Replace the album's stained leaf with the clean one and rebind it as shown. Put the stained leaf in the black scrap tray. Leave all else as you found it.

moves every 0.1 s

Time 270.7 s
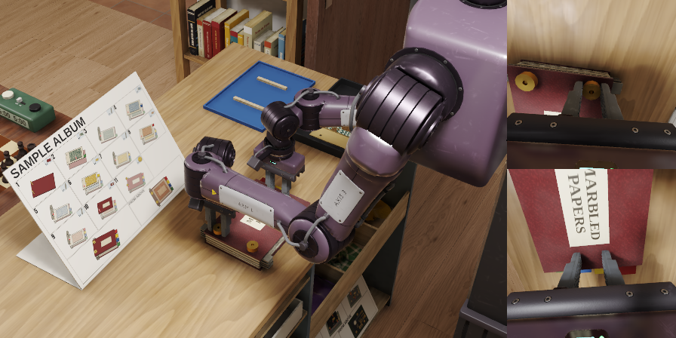C541 R513790563500600500417500556030e600727557 L480789533500600500420500559025e528724469

L500500499500555500500e492497501
L500500499500554500500e497499501
L500500499500555499500e498499501
L500500499500555499500e496498501
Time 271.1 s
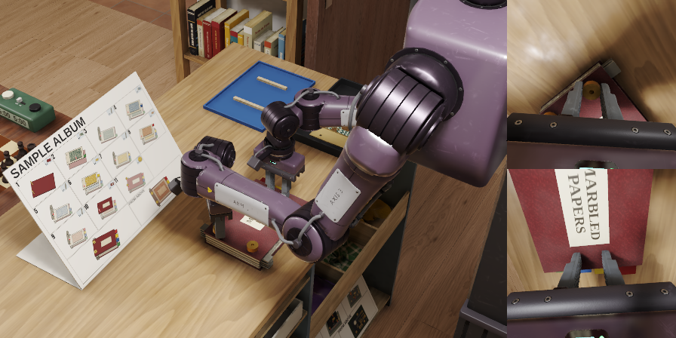C541 R513790563500600500417500556030e600727557 L480789533500600500491500600025e527723469

L500500499500554500500e495498500
L500500499501554500500e497499500
L500500499501555500500e499500500
L500500499500542500510e499500501
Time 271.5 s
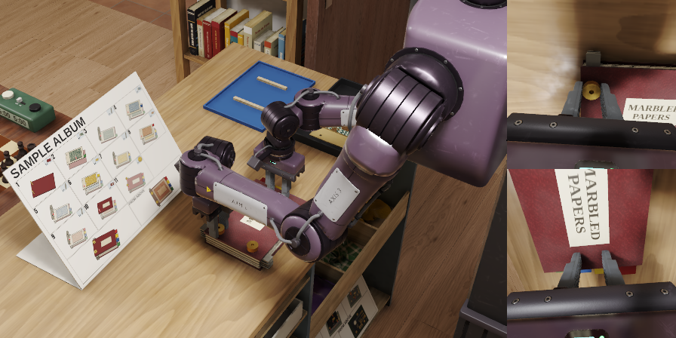C541 R513790563500600500417500556030e600727557 L480789533500600500559500581025e526723469

L500500499500520500508
hold
L501499500
L501498501500487500500
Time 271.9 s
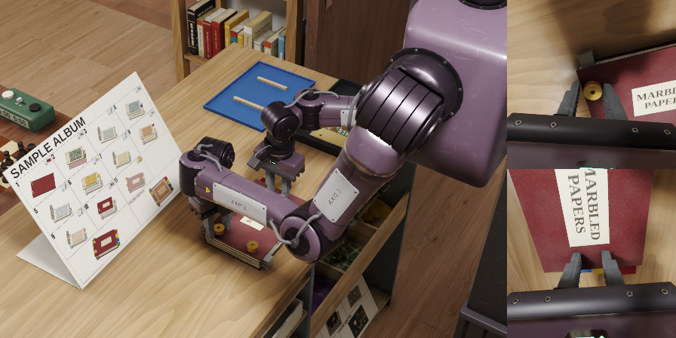C541 R513790563500600500417500556030e600727557 L479790532500600499579500561033e526723469

L501499501500465500500
L501499500500451500500
L502500500500446500500
L501499500500445501500
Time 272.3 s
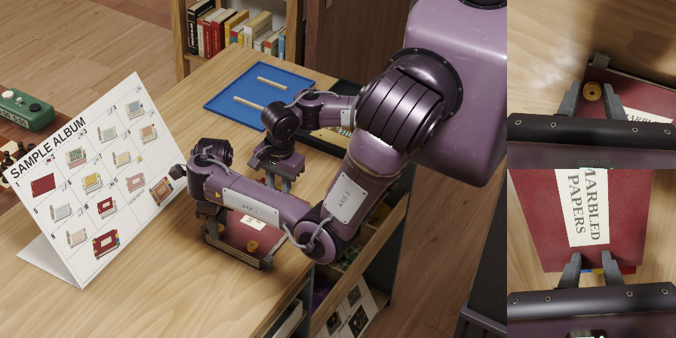C541 R513790563500600500417500556030e600727557 L479789533501600500536500593033e533725470

L501499500500445501500
L501499499499446501500
L501500500499446500500
L501499501500446500500
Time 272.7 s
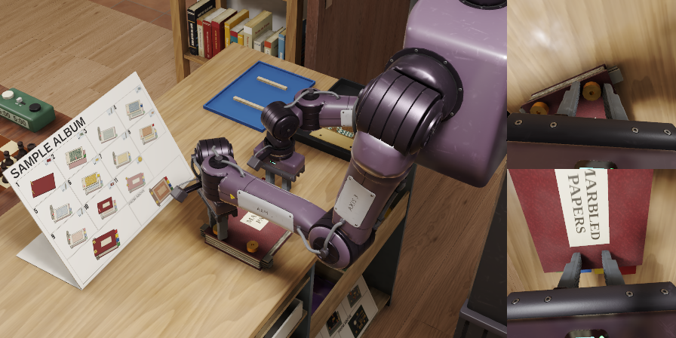C541 R513790563500600500417500556030e600727557 L479789533501600500445501584033e539727469

L501500500500446501500
L501499500499446501500
L501500499499446500500
L501499500500446500500
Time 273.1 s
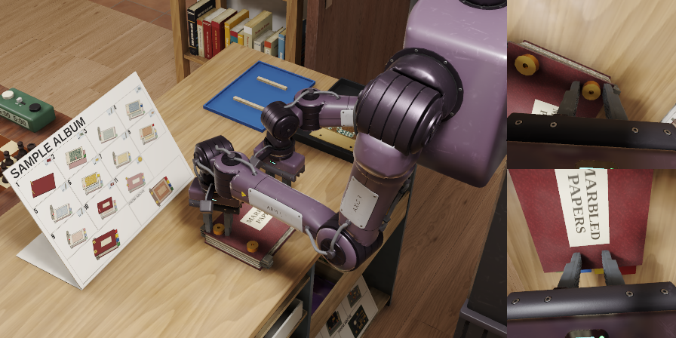C541 R513790563500600500417500556030e600727557 L480789533501600500403501526033e542727468

L501499500500446501500
L501499500499446501500
L500500499499446500500
L500500500500446500500
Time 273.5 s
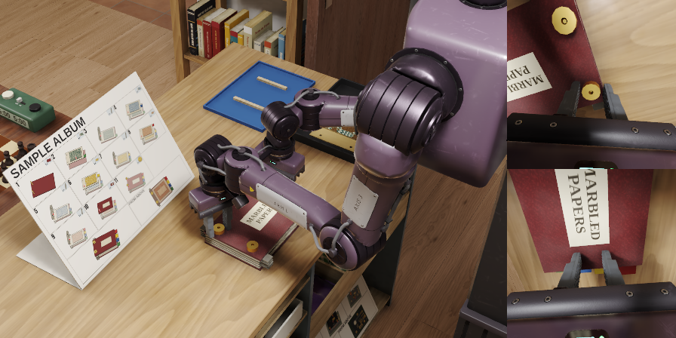C541 R513790563500600500417500556030e600727557 L479789532501600500422500437033e543727469

L501499500500446500500
L501499500499446500500
L501499500499446500500e496497513
L501500500500445501500
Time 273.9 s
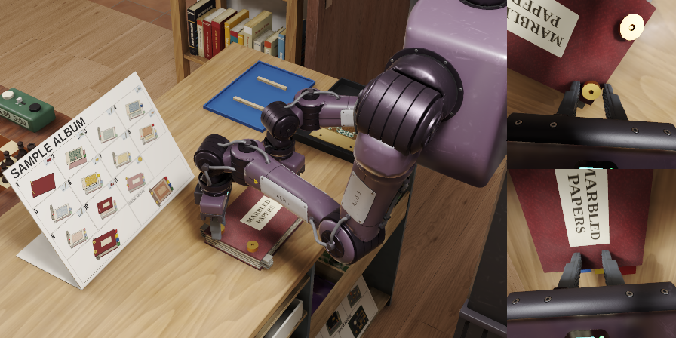C541 R513790563500600500417500556030e600727557 L479789533501600500494500400033e543727472

L501500500500446501500
L500499499499446500500
L500499500499446500500
L501499500499446500500e498495514
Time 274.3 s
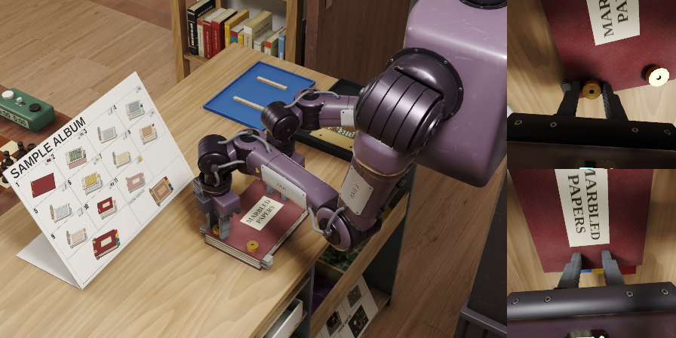C541 R513790563500600500417500556030e600727557 L479789533500600500570500429033e542725479

L502499499499446500500e499498506
L500499499499445500500e499500502
L500500499500445500500e499500501
L501500499500445501500e500500501
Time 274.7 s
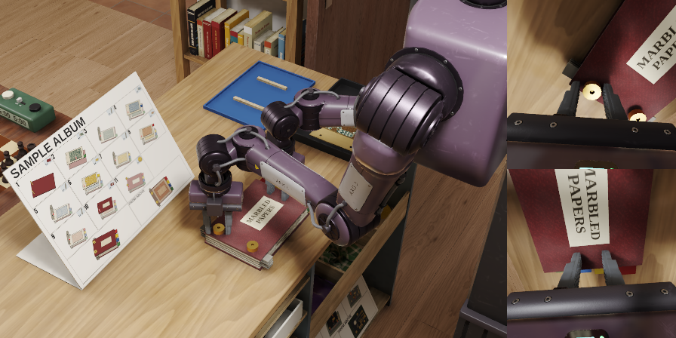C541 R513790563500600500417500556030e600727557 L479789533501600500600499494033e542725480

L501499500500445501500e500500500
L501499500500446500500e499499502
L501499500500446500500e499498504
L501499500500458500500e499499503
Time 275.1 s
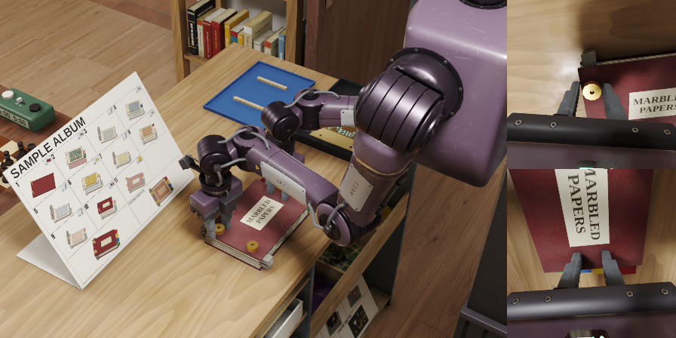C541 R513790563500600500417500556030e600727557 L480790533501600500572500570033e542725480

L501499500500480500500
hold
hold
L500500499500500500467
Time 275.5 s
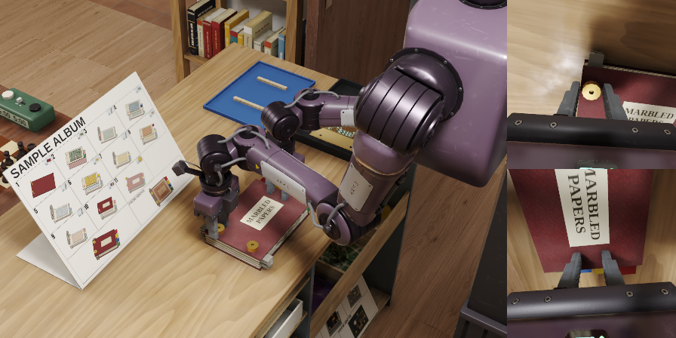C541 R513790563500600500417500556030e600727557 L480789533501600500550500587033e542725480

hold
hold
L501499500
hold
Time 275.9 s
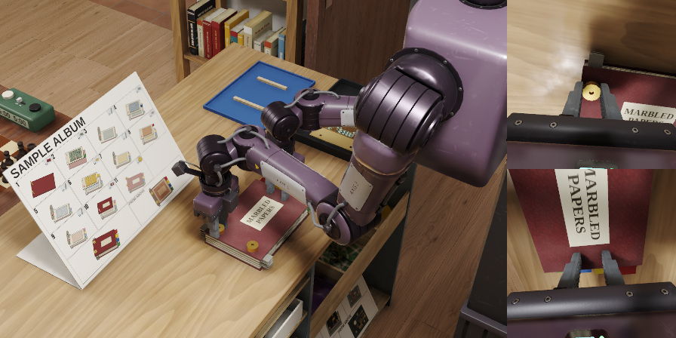C541 R513790563500600500417500556030e600727557 L480790533501600500550499587024e542724480

hold
L501499499500504500500
L501499499500523500500
R502502500 L501499499500544500500
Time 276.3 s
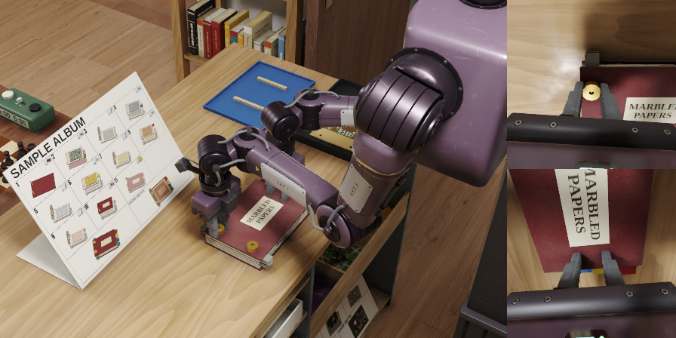C541 R513790563500600500417500556030e600727557 L480790533501600500569499573023e542725479

L501499499500553500500
L500499499500555500500
L500499499500555500500
L500499499501555500500
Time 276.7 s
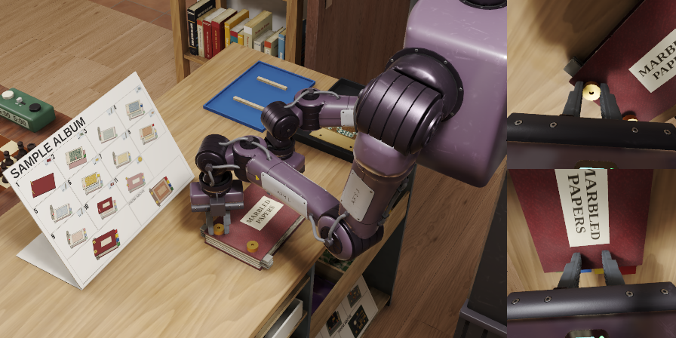C541 R513790563500600500417500556030e600727557 L480790533501600499600499499023e542726473

L500499499501555500500
L500499499501556500500
L500499499500556500500
L500499499500555500500
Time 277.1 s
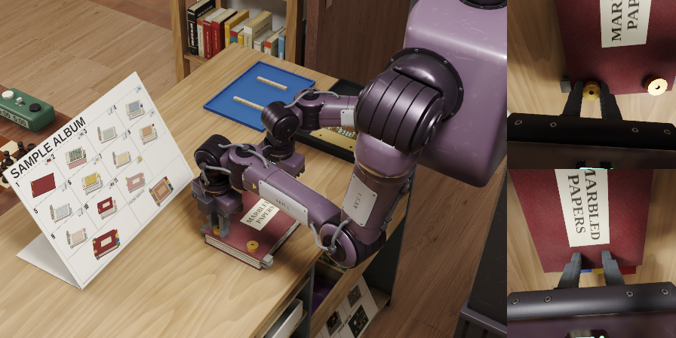C541 R513790563500600500417500556030e600727557 L480790533500600499566499425023e543727469

L500499499501555500500
L500499499501555500500
L500499499500555500500
L500499500500555500500
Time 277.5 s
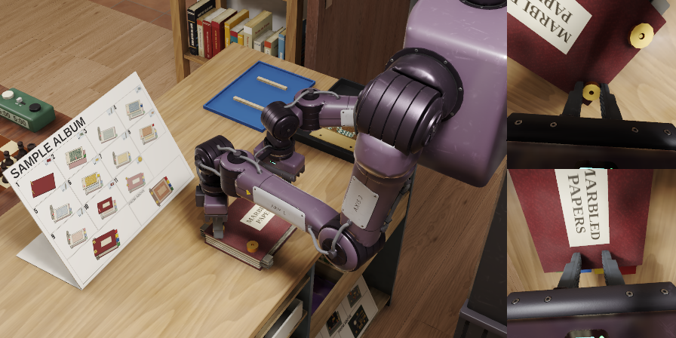C541 R513790563500600500417500556030e600727557 L480790533500600500499500400023e542727468

L500499500500555500500
L500499500501556500500
L500499500501556500500e488497504
L500499500500555500500
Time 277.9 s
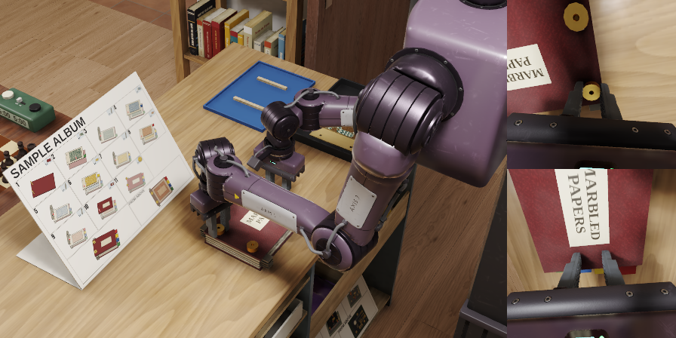C541 R513790563500600500417500556030e600727557 L480790533500600500418500442023e539727468

L500499500500555500500
L500499500500555499500
L500499500500555499500
L500499500501555500500
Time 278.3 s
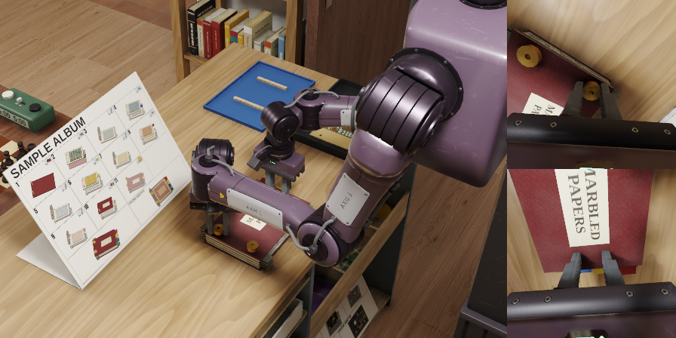C541 R513790563500600500417500556030e600727557 L480790533500600499402500521023e533725469

L500499500501556500500
L501499500500556500500
L501499500500555500500e487495501
L501499500500555499500e497499502
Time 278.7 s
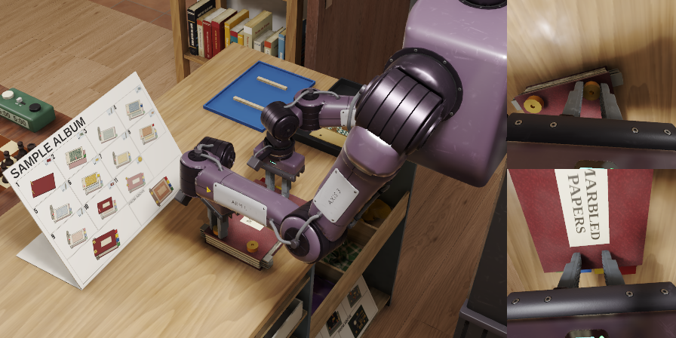C541 R513790563500600500417500556030e600727557 L480790533500600500450500587023e526723468

L501499500500555499500e496498502
L501499500500555499500e496498501
L501499499500555499500e498499502
L501499499500555499500e499500502
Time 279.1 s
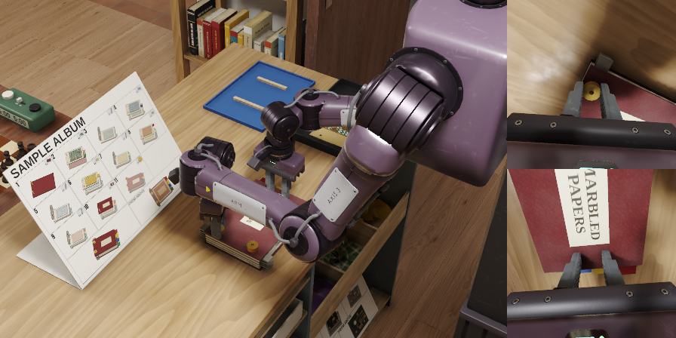C541 R513790563500600500417500556030e600726557 L480790533500600500521500598023e526723468

L501499499500555499500e500500502
L501499499500551499510e500500502
L501499499500532499500
hold
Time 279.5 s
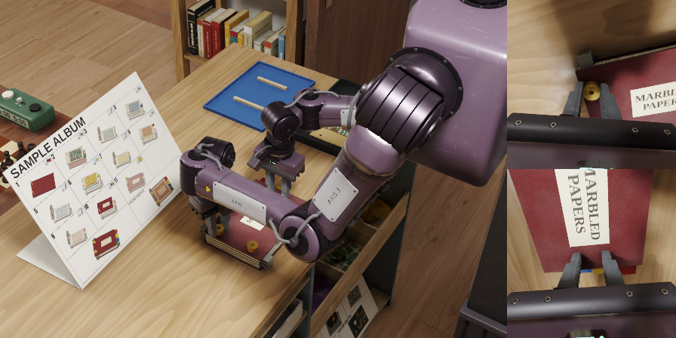C541 R513790563500600500417500556030e600726557 L480790533500600499579500561023e526723468

hold
hold
hold
L501499500500496500500
